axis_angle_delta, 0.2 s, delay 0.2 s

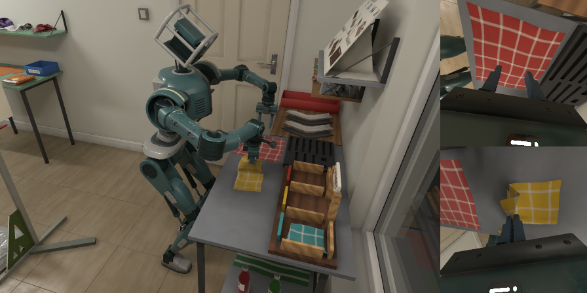R 388 -80 858, -5 24 -97, 21 -95 -24, 3. L 386 260 875, -1 -16 -99, 100 0 -1, 50. Base. Camera 570 -1210 1629, -24 82 -52, 96 30 2

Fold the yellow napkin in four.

right position: 0.4 -3.0 -1.5; rotation: 0.98 0.22 0.00 8.5; gripper: 0.6
left position: 0.0 0.0 0.0
base: 0.0 0.0 0.0
